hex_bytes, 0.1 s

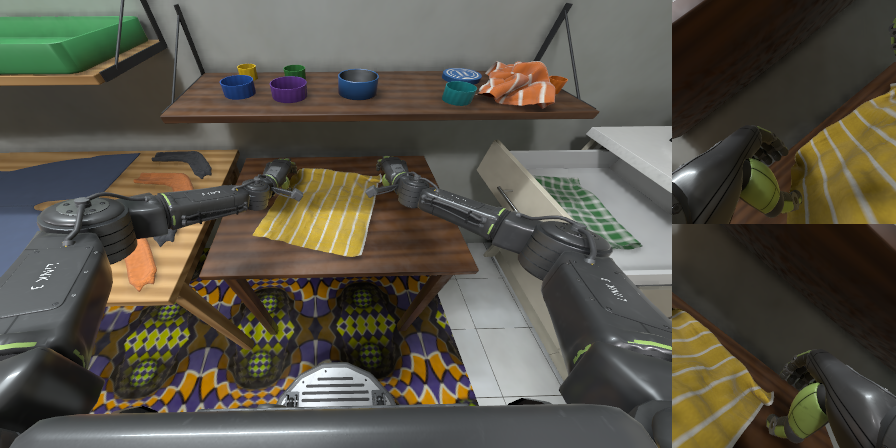R 157 491 618, -7 83 55, -11 -55 83, 52, tips 15 13 124, 21 81 125, 4 81 125, -12 80 122, -28 83 109. L -154 495 610, 11 84 54, -15 55 -82, 52, tips 15 -13 125, 21 -80 125, 4 -80 126, -13 -81 121, -28 -83 109. Base. Head -1 50. Camera 1328, 0 77 64, 100 0 0

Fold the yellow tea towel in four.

8187DA7E981B8048027558008008008008008008008008008037EA7F97FF7F07FC7F481F7EC7E37FF8117618008008008008008007FF8117FD80080E7FC80380D7FB800800800800800
